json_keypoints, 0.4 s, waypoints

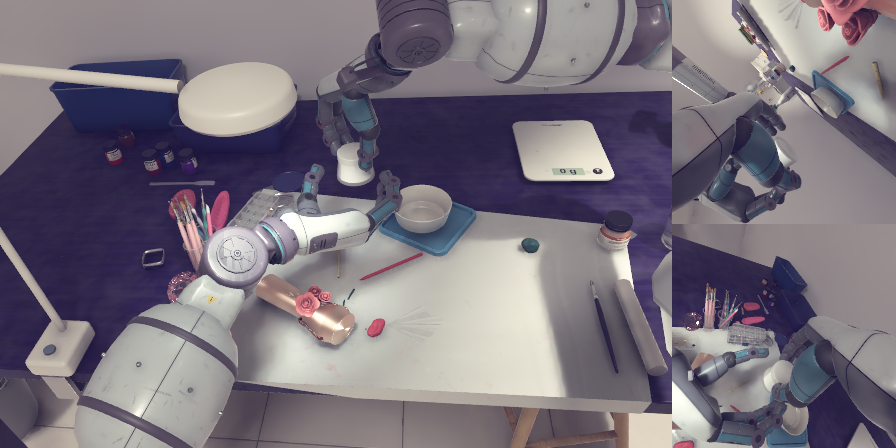R 776 -191 227, -1 0 -100, 100 -4 -1, 42, tips 22 27 153, 30 89 154, 6 89 154. L 768 -175 182, 64 -76 8, 74 64 20, 85, tips 21 -5 154, 30 -111 155, 6 -111 155. Camera 218 230 687, 63 -42 -65, -62 -78 -9
{"right": {"points": [777.4, -190.6, 347.1, 745.6, -189.6, 227.3, 807.3, -192.1, 226.9], "thumb": [22.1, 26.9, 152.7], "index": [29.6, 88.8, 154.3], "middle": [6.3, 89.4, 153.8]}, "left": {"points": [690.8, -83.3, 172.4, 806.8, -140.9, 192.5, 728.9, -208.7, 171.2], "thumb": [21.5, -5.2, 153.5], "index": [29.8, -110.6, 155.0], "middle": [5.7, -111.3, 154.8]}}

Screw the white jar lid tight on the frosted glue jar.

{"right": {"points": [852.7, -237.2, 301.3, 828.1, -238.2, 181.5, 874.7, -237.2, 181.0], "thumb": [25.3, 62.7, 141.9], "index": [29.1, 64.9, 148.1], "middle": [7.2, 77.7, 150.2]}, "left": {"points": [601.8, 33.5, 169.9, 721.0, -17.4, 189.7, 647.0, -89.6, 168.3], "thumb": [21.8, -5.4, 153.8], "index": [29.7, -110.6, 155.0], "middle": [5.6, -111.1, 154.8]}}
